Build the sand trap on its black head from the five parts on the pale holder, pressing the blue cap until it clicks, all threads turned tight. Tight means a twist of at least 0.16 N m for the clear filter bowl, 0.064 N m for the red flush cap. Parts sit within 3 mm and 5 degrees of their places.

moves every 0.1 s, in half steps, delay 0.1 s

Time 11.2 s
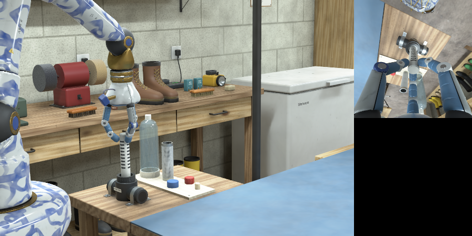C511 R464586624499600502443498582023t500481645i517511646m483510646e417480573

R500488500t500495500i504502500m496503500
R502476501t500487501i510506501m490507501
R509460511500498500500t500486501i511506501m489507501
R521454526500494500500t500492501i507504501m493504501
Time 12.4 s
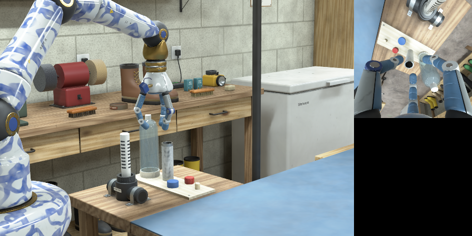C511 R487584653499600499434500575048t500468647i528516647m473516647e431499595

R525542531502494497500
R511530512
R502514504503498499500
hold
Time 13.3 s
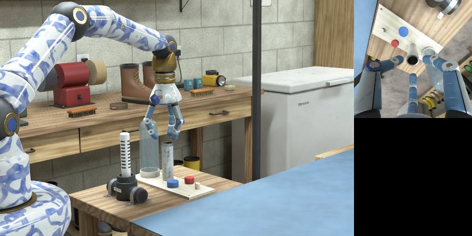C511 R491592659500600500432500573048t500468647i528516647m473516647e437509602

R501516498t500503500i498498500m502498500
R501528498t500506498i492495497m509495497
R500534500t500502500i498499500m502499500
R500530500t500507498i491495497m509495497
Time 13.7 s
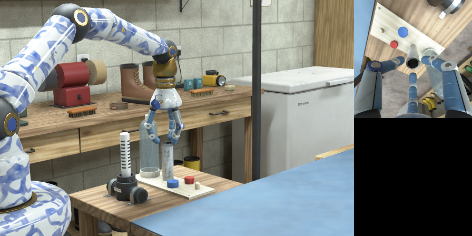C511 R492597659500600500432500573038t500472646i524513646m477513646e438510602

R500520500t500500501i500500501m500500501
R500510500t500505501i497499501m503498501
R500504500t500502501i499499501m501499501
Rt500504501i497498501m503498501
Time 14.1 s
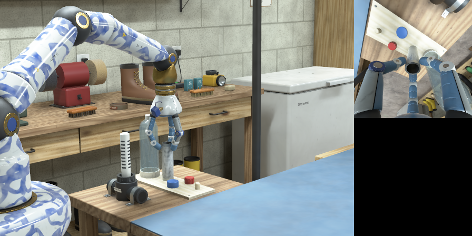C511 R492601659500600500432500573032t500476647i521512646m480512647e438512603

Rt500501500i500499500m502499500
Rt500512495i485492493m515492493
R500502500t500524487i471484481m528484481
Rt500531480i463479470m536479470
Rt500530481m535480471
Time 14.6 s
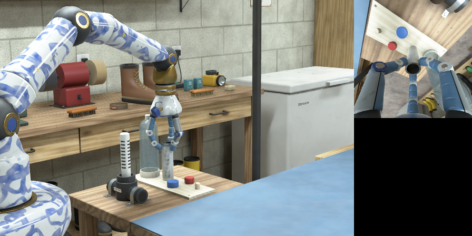C511 R492601659500600500432500573026t500479646i518512646m483510646e438512603

R501496498t500529482i466477472m534480472
R501488498
R500476500t500524487i472479479m529483479
R498456499t500520490i477480484m522486486
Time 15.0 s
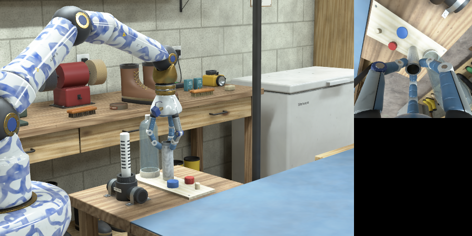C511 R492600659500600500432500573025t500479645i517514645m485510644e438511603

R496436495500498500500t500521490
R487420484500496500500i477479483
R477414470500494500500e468446469
R464414457500494500500t500524487i475479481m524485484
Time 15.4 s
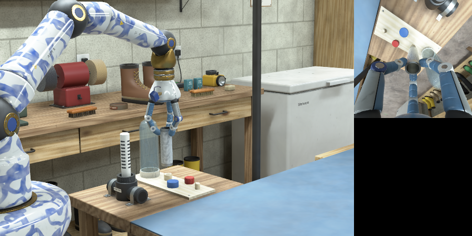C511 R490585656500600500430500572025t500478646i518512645m485509644e434502597

R455422449500494500500t500528485i471477478m526484481
R452428442500494500500t500530482i468476473m529482477
R450432438499494502500t500531481i467475472m530481476
R448432437497494501500
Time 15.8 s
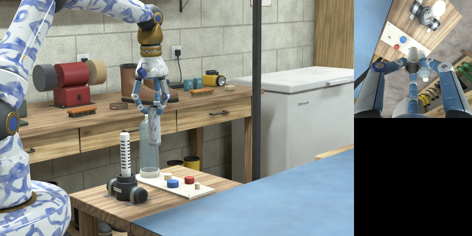C511 R481568645501600502427499568025t500478646i518512645m485509644e425487584

R450432438497494501500i468474472
R452436439499494502500
R452444442499494502500
R458464451499494502500
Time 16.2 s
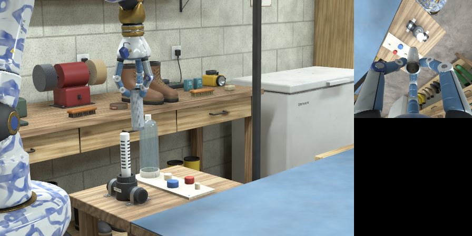C511 R470554632501600502424499565025t500478646i518512645m486509644e417478567

R469484463497494501500
R481504478i468473471m529481477
R491514492499498502500
R498512499m528482478
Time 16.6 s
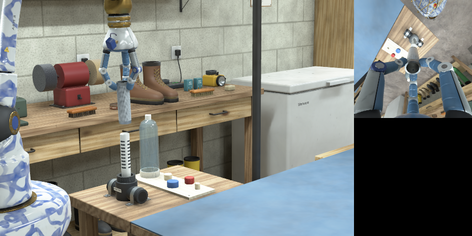C511 R464552625501600501422500562025t500478646i518511645m486509644e415475560

hold
hold
hold
hold
R501512506493498500500m527482479
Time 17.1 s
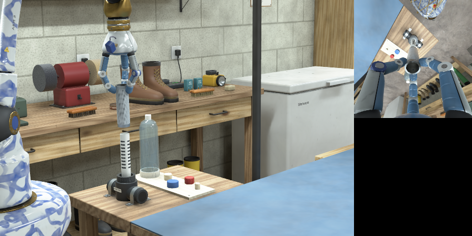C511 R464553625500600501422499562025t500477646i518511645m486509644e415476561

R502522508486502500500
R503524509487520501500
R502524504493538503500
R503526499497538501500i468473471m526482480
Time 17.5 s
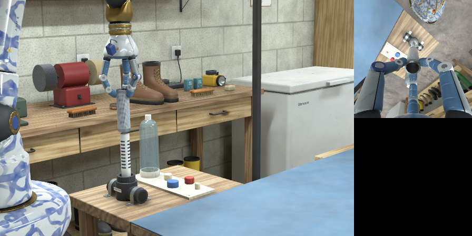C511 R465557626499600493428504569025t500477646i518511645m486509644e417478568

R501536498500528500500
R500554500500514500500
R500572500e498512525
R500584500m525482481
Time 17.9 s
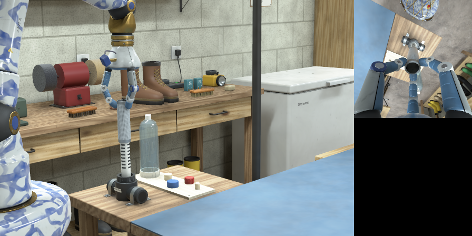C511 R465567626498600493441505581025t500477646i518511645m486509644e417480572

R500586500
R500574500
R500558500
R500540500
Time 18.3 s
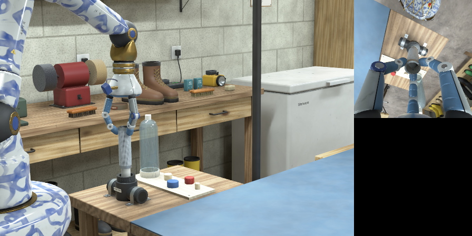C511 R465585626498600492441505581025t500477646i518511645m486509644e419483578

R500524500t501532480i468472470m524482482
R498510499
hold
R500502500
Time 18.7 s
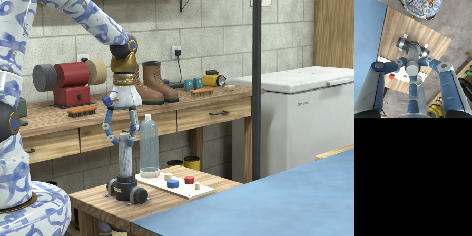C511 R465589626498600493441505581025t500477646i519511645m486509644e419484579

Rt501532480m523483483
hold
R500504500
R500506500
hold
R500506500t501532480i469472471m522483484
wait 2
Rt500518492i481486489m512491494
R500504500t500501500i499500500m501500500
Rt500499500i501500500m499500500
R501504498t500499500i501500500m499501500
R501502498t500499500i501500500m498501500
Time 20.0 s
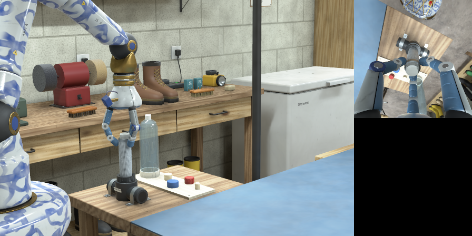C511 R465589626498600493441505581029t500474646i521512646m484510645e419484580

R500496500t500501500i499499500m500499500
R500488500t500495500i505502500m494503501
R500478500t500492500i507503500m491505501
R506464506503500499500t500492500i507504500m491505501
